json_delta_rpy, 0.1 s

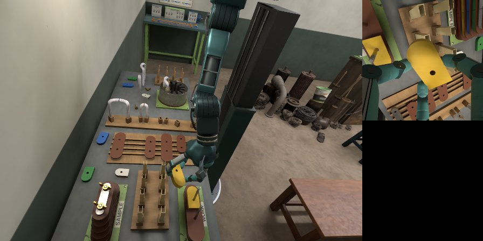R 196 456 183, 38 3 -92, 71 -65 27, 48, tips 0 -28 152, 36 21 153, -24 14 152. Base. Camera 284 804 699, -12 -76 -64, -99 2 16

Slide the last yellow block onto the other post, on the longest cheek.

{"arm": {"position": {"x": -17.8, "y": 20.1, "z": -3.4}, "rotation": {"roll": 0.2, "pitch": 4.6, "yaw": -3.5}, "grip": 0.23}}
